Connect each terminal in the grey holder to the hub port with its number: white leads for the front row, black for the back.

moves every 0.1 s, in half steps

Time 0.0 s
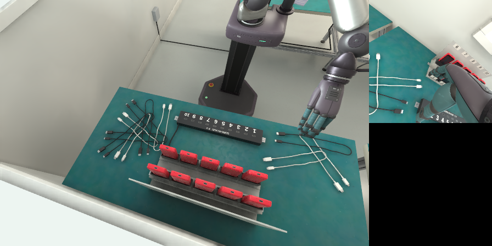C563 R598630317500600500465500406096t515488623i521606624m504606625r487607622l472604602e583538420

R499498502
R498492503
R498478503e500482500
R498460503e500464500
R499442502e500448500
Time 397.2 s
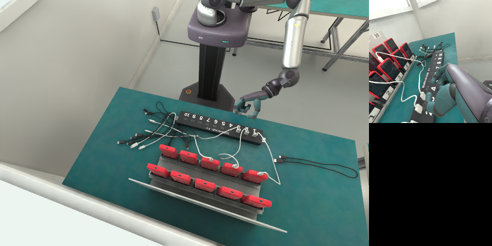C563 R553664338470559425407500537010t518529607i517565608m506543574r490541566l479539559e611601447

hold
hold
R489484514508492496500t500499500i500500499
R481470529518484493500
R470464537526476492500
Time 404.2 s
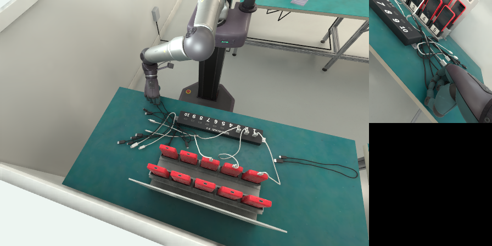C563 R453689379502600491501491400000t518537606i519550608m506543570r490541562l479539556e505592367

Rm500500497r500500497l501501498
Rm500500497l500500498
Rm500500497r500501497l500500498
Rm500500497l500500498
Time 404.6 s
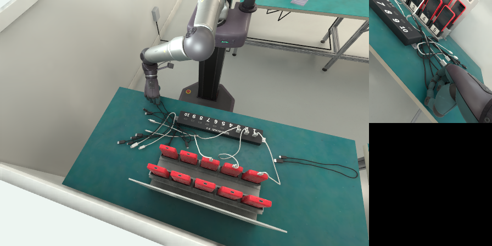C563 R453689379502600491501491400000t518537606i519550608m506544565r490541558l479540553e505592367

R499500502500498500500r500501498l500501498
R483490510500492500500m500501498r500501498
R464478518500486500500l500501499
R452474524500484500500m500501499r500501499
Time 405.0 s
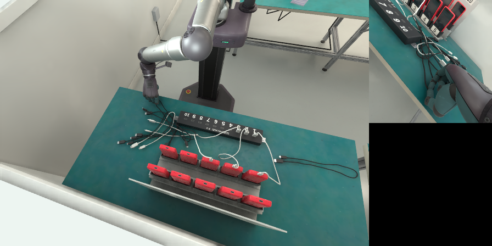C563 R450688380502600491505491401000t517538606i519550608m506544563r490542556l478541551e503592368

R449478525l500501500
R451484523500490500500i502490493e456514512
R448488524
R446490522500494500500
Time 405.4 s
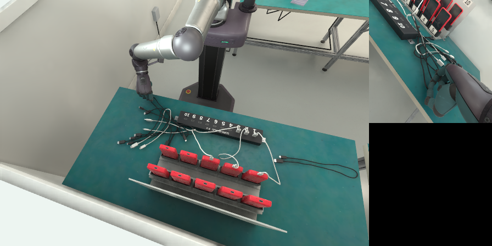C563 R442685384502600492510491401000t518538606i520550608m506545563r490542556l478542551e496593369

R442492525500494500500
R441494526
R439494525500494500500
R438492527
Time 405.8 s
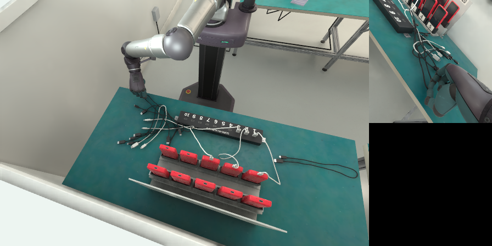C563 R433684387503600492513492401000t518538606i520550608m506545563r490542556l478542551e488595373

R442492525499496502500e449516525
R459494519
R475496514500498500500
hold
